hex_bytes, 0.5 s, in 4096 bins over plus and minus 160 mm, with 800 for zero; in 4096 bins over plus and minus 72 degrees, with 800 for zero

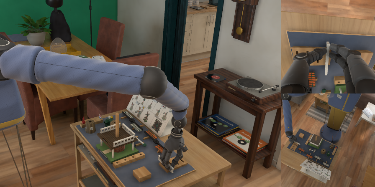R 197 1067 1328, -9 99 -6, -84 -10 -53, 5, tips 0 -15 176, 15 13 178, -15 12 178. Base. Camera 1126, 2 44 90, 100 -4 0

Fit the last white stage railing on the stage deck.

7DE84B6E2800800800FFF8008387E28007E37F68007DA7F4800800800
